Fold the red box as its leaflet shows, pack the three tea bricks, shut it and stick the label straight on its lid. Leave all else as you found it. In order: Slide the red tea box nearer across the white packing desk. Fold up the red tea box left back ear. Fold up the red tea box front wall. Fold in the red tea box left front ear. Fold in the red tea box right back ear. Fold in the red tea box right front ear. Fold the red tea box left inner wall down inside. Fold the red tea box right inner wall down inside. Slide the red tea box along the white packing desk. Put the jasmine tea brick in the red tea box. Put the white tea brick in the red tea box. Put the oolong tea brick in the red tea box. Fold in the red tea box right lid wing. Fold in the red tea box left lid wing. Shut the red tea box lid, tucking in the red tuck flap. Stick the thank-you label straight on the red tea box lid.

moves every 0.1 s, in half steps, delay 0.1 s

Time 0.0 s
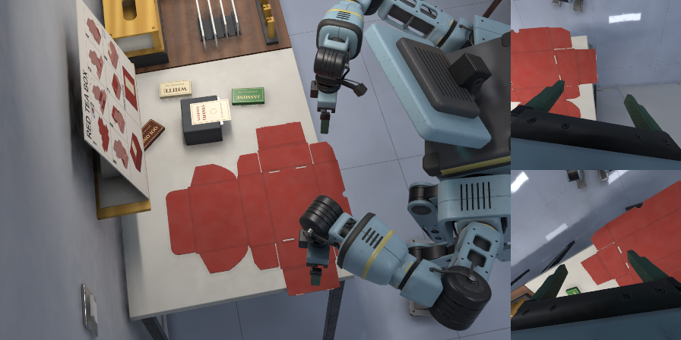C559 R529873519499600500486500401110e560830588 L518863407500600501487501401110e582813365

hold
B499501505
B496503519
B493506537
B490508551
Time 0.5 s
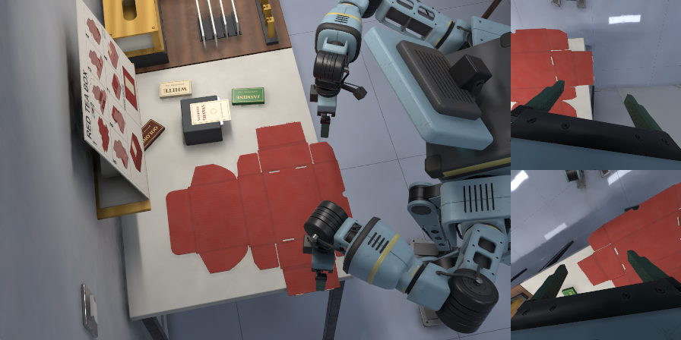C559 R529873514500600500490500401110e558830586 L522863402501600501490501400110e586812363

B488510560
B487510563
B488509560
B490508550
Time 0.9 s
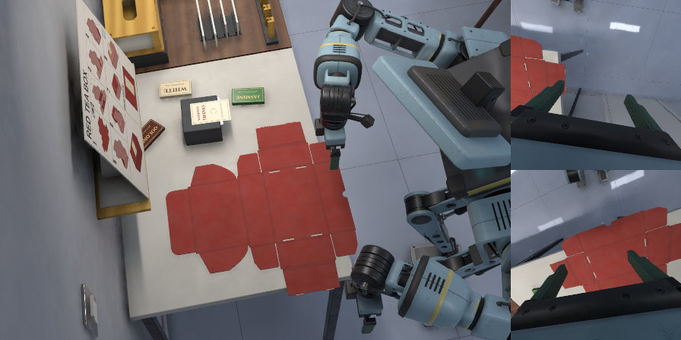C559 R531873487500600500508500400110e547830565 L545863376500600501509501400110e613813350

B493506535
B497503517
hold
hold
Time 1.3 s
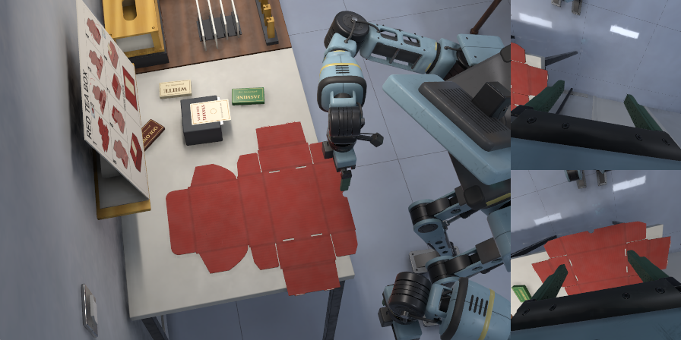C559 R534873474499600500517500401110e542830550 L558863365500600501518501402110e632813345

hold
hold
hold
hold
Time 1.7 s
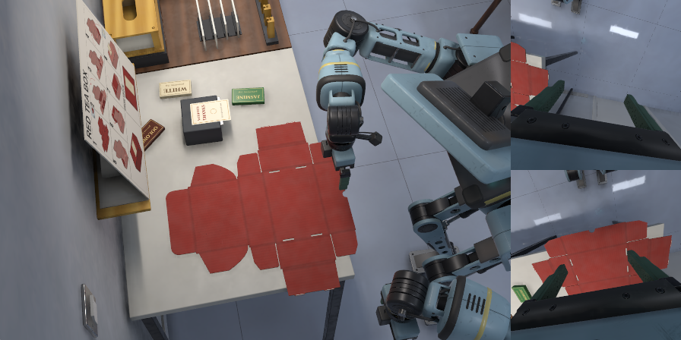C559 R534873475499600500517500401110e542830551 L557863366500600501517501402110e631813345

L501500497500498500500
L506502490501496502500
L511504486501492502500
L514504482501490502500
L516506479503488501500e523510491
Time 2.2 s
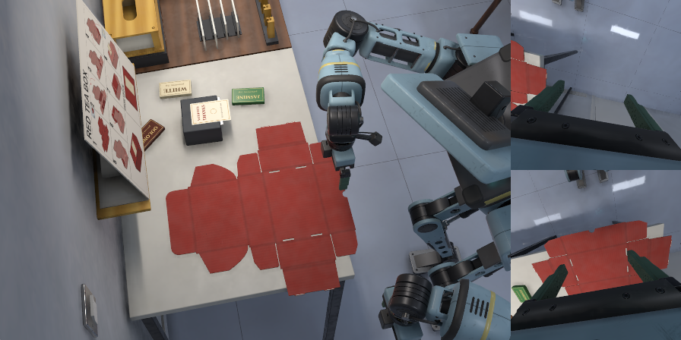C559 R534873475500600500517500401110e542830551 L558863364499600501521501402110e633814344

L519510475503486501500e527512491
L523512474504484503500e530520488
L526516472505482502500e534528484
L526518472505482502500e534532484
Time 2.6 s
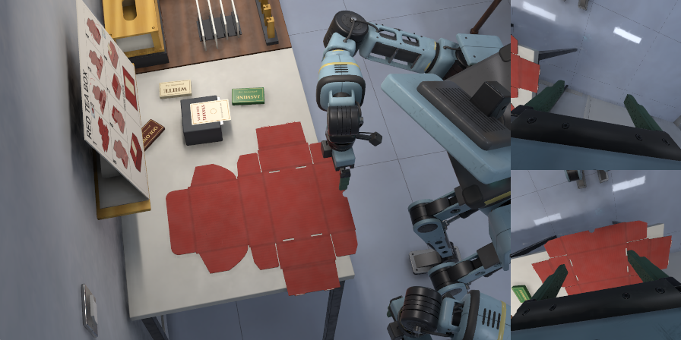C559 R534873475500600500517500401110e542830551 L562865359498600503531504405110e639817341

L528524475505480502500e534538484
L527530478507480501500e534542484
L525534483510480502500e531546485
L522538490512480501500e528554484
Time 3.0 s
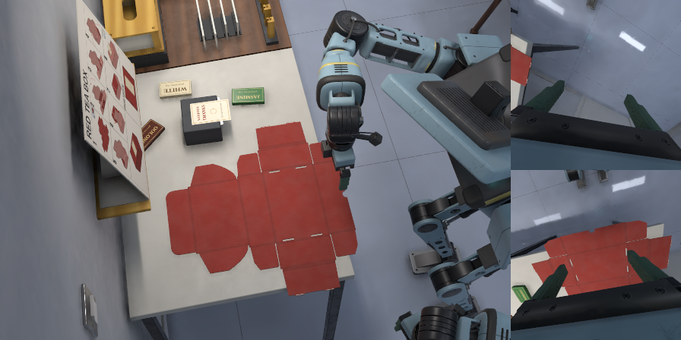C559 R534873475500600500517500401110e542830551 L568870353495600508544509411110e646826337

L519542498512482501500e522560485
L513546505513484500500e515564486
L506548517513486500500e507568488
L499548525513488500500e497568490
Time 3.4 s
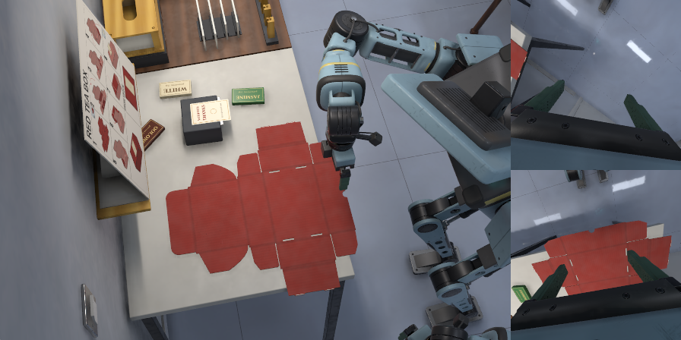C559 R534873475500600500517500401110e542830551 L572880353493598517556518419110e652839334

L493548537515492499500e489572492
L487544546513494500500e481574493
L480542556513498500500e468572498
L472534567512500501500e456566501
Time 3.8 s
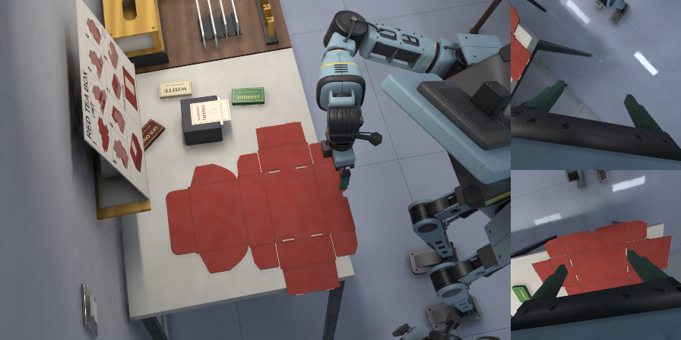C559 R534873475500600500517500401110e542830551 L571890361491596526562526426110e650855332

L468530577509502500500e444562504
L466522583507506501500e437552508
L465514590507510501500e430546511
L467508593504512503500e426538516
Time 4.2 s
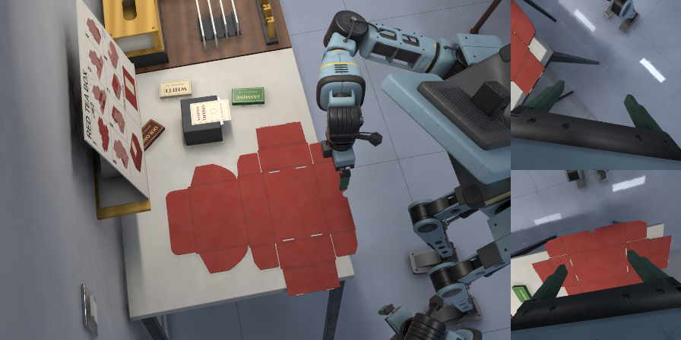C559 R534873475499600500517500401110e542830551 L564896377492594533560531426110e638869333

L470502594500512504500e423526519
L473496595498514505500e419514521
L476490594495514507500e416504525
L482486593492516506500e415496530
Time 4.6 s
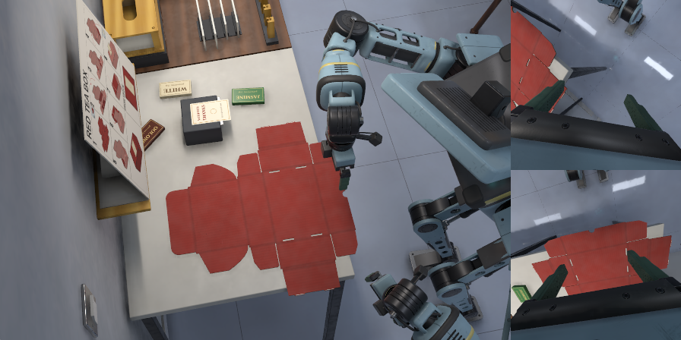C559 R534873475499600500517500401110e542830551 L559897396493593535553533422110e620875338

L489484587490516507500e418486533
L492486581486514509500e423478533
L496486575486514511500e428472535
L500486569486514511500e432464539
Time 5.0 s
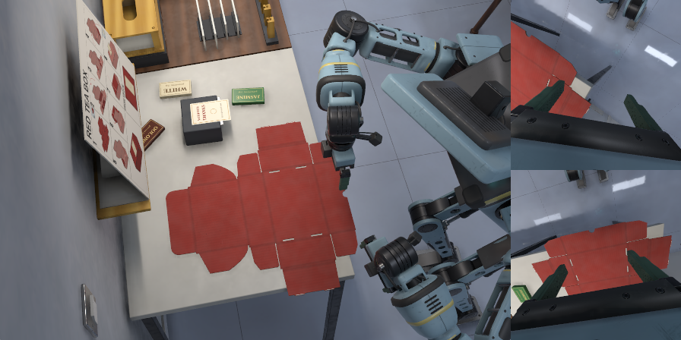C559 R534873475500600500517500401110e542830551 L556894416492595529541530414110e602872345

L503486561483512510500e437460539
L504488556483512510500e443456538
L505490548484512512500e451456537
L506492539484510512500e459456535
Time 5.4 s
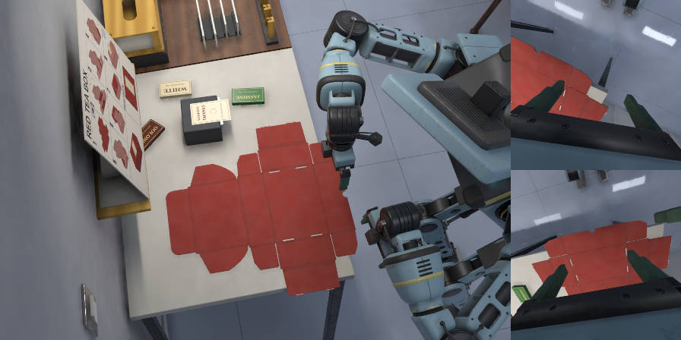C559 R534873475500600500517500401110e542830551 L556891432485598516529520406110e587863354

L507494532484508512500e465454537
L507494528486506511500e471458532
L507496523487506511500e475462532
L504496518487506511500e480464527
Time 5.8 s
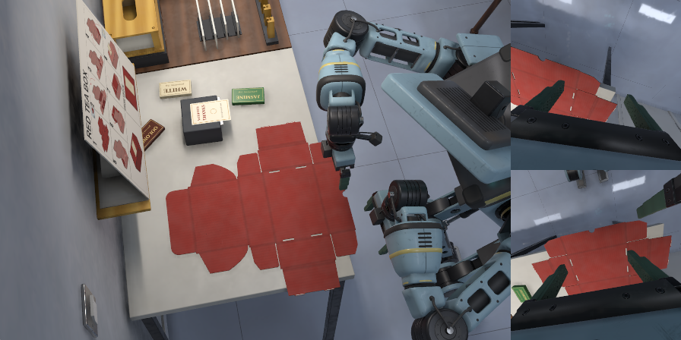C559 R534873475500600500517500401110e542830551 L558889439476597505521510403110e579854361

L504496513488504508500e483472524
L503498512492504506500e487478519
L502500508494504505500e492482515
L502498504495502504500e495484513
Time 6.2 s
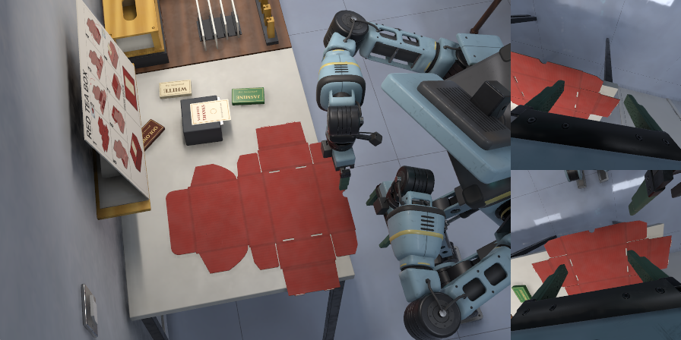C559 R534873475500600500517500401110e542830551 L559889443470595498517503402110e576847367

L501498502496500502500e496490506
L501500502498500501500e497496504
hold
hold
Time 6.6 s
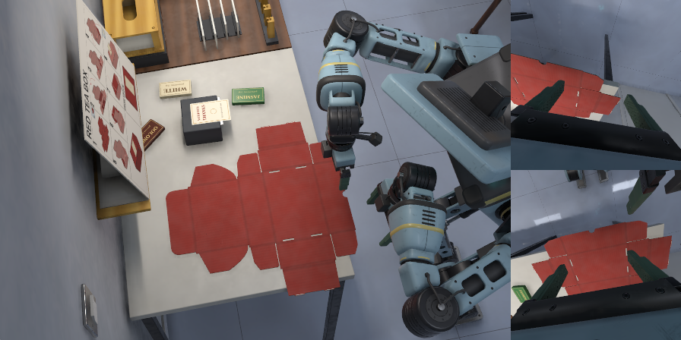C559 R534873475500600500517500401110e542831551 L559889443468595495516500401110e575845369

hold
R464530526498500514460 L451518490499500507460
R427560555494500529460 L402534481498500514460
R412572567494500534460 L382540477497500517460e506528488
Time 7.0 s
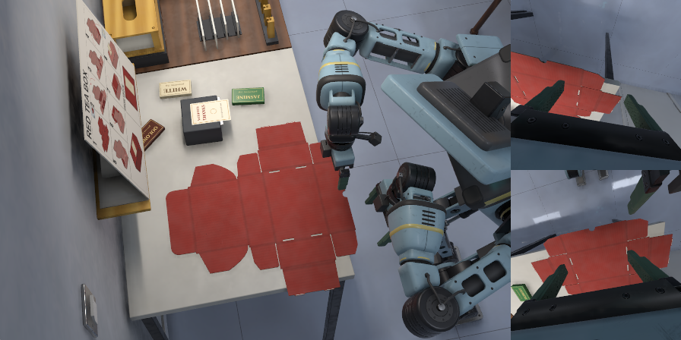C559 R531875477495600499517500401110e542832553 L555890442466594495516501401107e575846368

R413568564494500534500 L385538478495500518460e502520495
R415566563494502534460 L387540477495502518462e498522501
R413564564494502534460 L385540478496502520500
R413562564494500534464 L384538480496500520500
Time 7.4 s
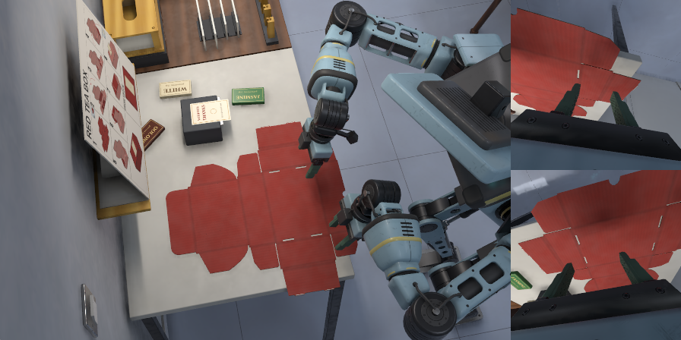C559 R512890492470595495516500401076e545840570 L530899438454589493516500401049e575852367

R417560562493500537500 L388534480496500520500
R428556554493500537500 L410532483498502519500e490522516
R448550540495500531500 L438532490499502516500e494516510
R473540522495502518500 L466530494498502510500
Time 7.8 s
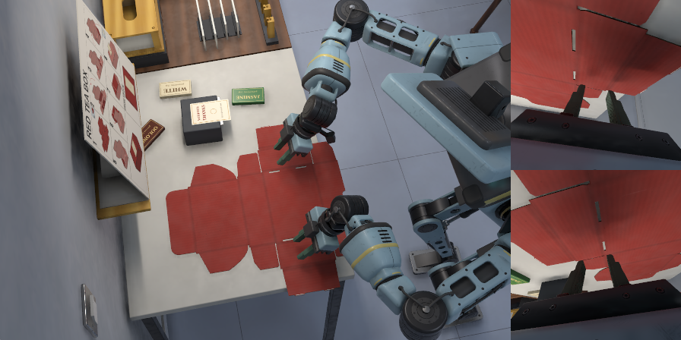C559 R494904506446584491516500401040e550850582 L506906434443582491516500401040e573858370

R490532507e503512505 L490530498
R497528499501500502500 L500528500
R501526497 L500528500
R502518499 L500518500
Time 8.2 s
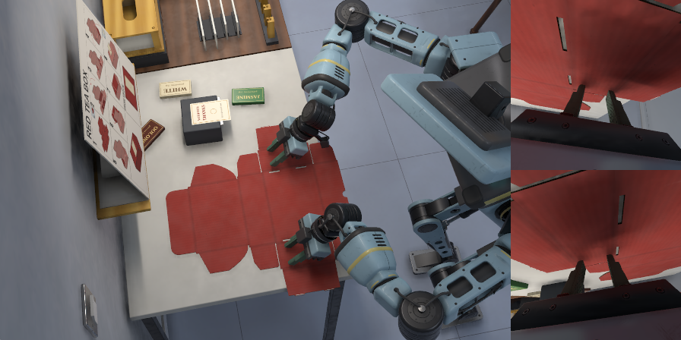C559 R490912508439579491515500401040e551855584 L502913434439579491515500401039e573861371

R500514500499500498500
hold
hold
R529516506 L531520505
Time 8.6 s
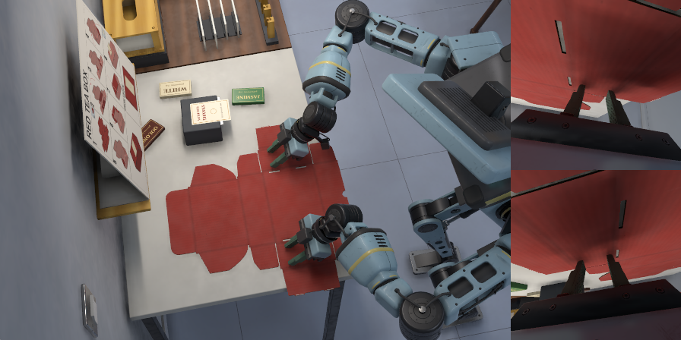C559 R490912508438578490515500401040e551855585 L502913434438578491515500401039e573862371

R559518512 L562522513500498496500
R578520516500498496500 L581524517e508508489
R580520515 L584524517e507506492
R576520515 L583524516501498493500e505508496
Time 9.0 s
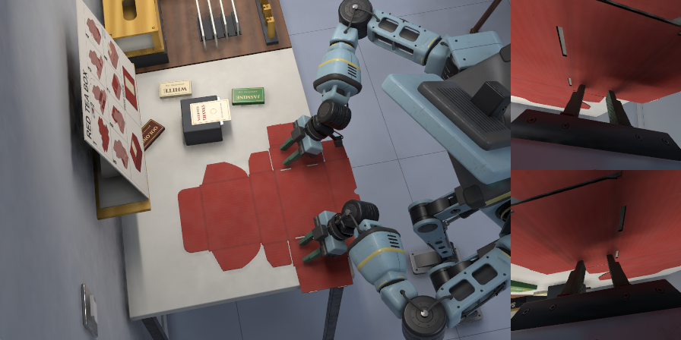C559 R501912510436576490517500401040e554856589 L514913436437577490516500401040e574862369

R571520515500500491500 L578524514
R550520512 L552524511
L524524504
hold
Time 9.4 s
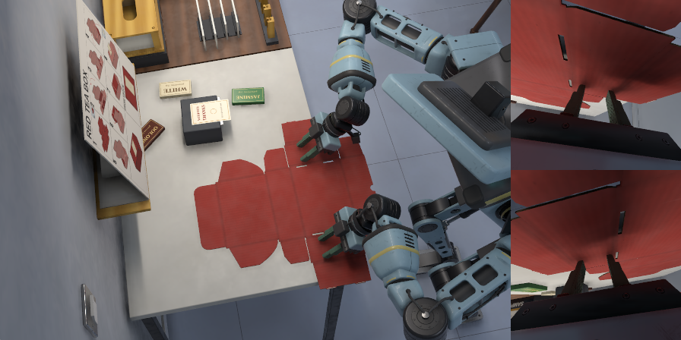C559 R512912512436576489517500401040e557857593 L525913438436576490517501401039e575863368

hold
R508498503 L510500502
R512480497501500493540 L510480502502500490540
R527476469502500495540 L498464501507504492500
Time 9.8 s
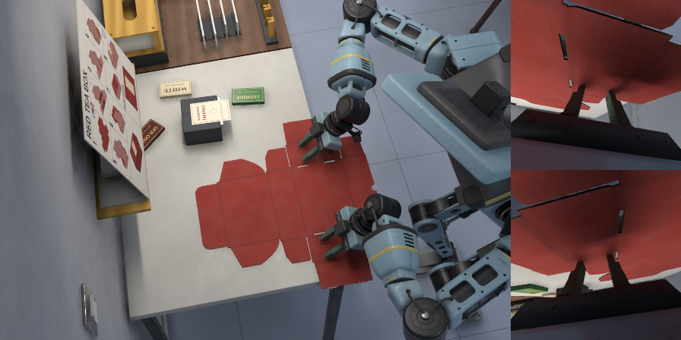C559 R513911513438578489517500401041e558856594 L527912438439578490517500401040e575863368

R551488440500500496540e459488442 L488462497514508493500
R562500426501500497527e449492427 L471466490523510489500
R562502426501502497500 L455466484529514486500
R562500426501502497500 L435466480537520484500
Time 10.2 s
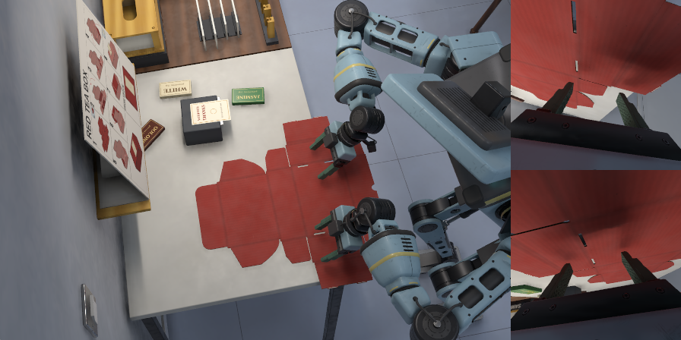C559 R524909499440579490517500401090e550854583 L522904437444583504511512401079e578859363

R561500429501500497500 L415468476544524485500e528506471
R558502432 L406472474547522486500e511512490
R552504437501500497500 L404476475547522486500e492522511
R536508456 L414484482542520491500e477528526
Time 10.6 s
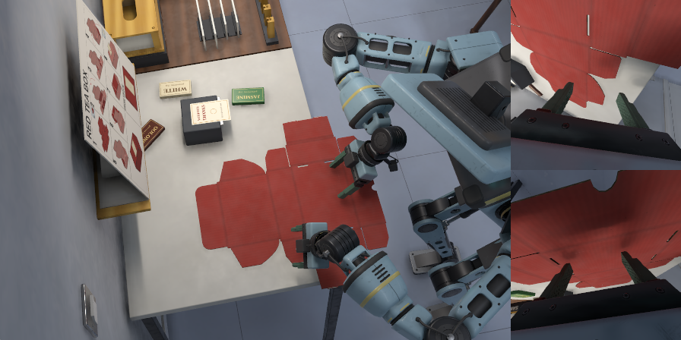C559 R537909484441580490516500401090e541855563 L503897432458582539499543410079e583860357

R516512481 L429492485535516494500
R503514496 L435492489531514494500
R502516499 L439494494531514494500
R499512498 L449496500529514495500
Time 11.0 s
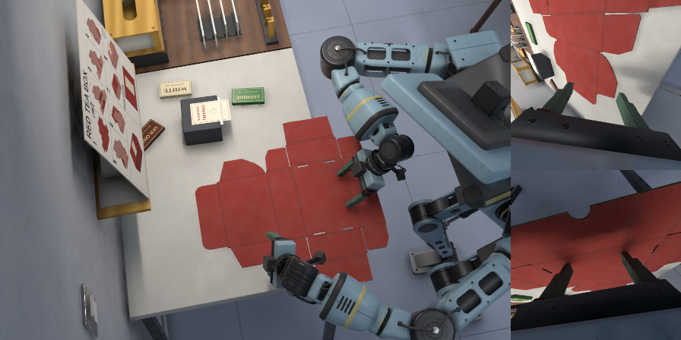C559 R540912479442581491516500401090e539857553 L487894429469570565492566425079e577866365

R499510498 L458498505527512496500
R500512500 L467498505522510496500
R500514500 L481500502513504498500
R500514500
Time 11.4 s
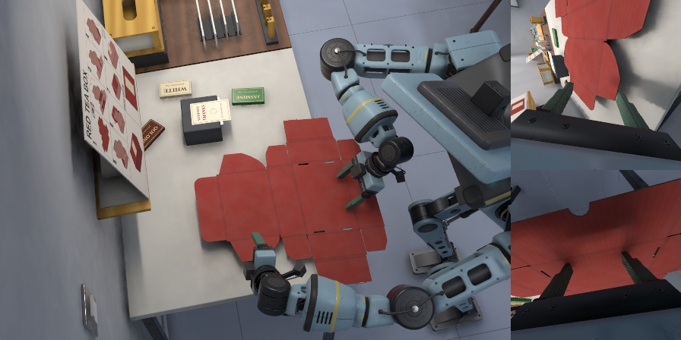C559 R540914479442581490516500401090e539859553 L479894430478557579488579440079e569868380

hold
hold
hold
hold
